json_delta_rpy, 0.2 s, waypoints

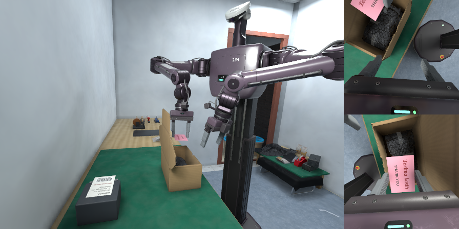R 421 -76 205, 14 11 -98, 80 -59 4, 60. L 374 71 197, 5 -29 -96, -99 14 -9, 92. Base. Camera 950 431 442, -67 -72 -18, -74 68 3

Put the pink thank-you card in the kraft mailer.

{"right": {"position": {"x": 26.6, "y": 18.4, "z": -28.8}, "rotation": {"roll": -0.6, "pitch": -0.3, "yaw": 5.0}, "grip": 0.50}, "left": {"position": {"x": -0.2, "y": 0.0, "z": 0.2}}, "base": {"forward": 0.1, "left": 0.1, "turn_left": 0.0}}
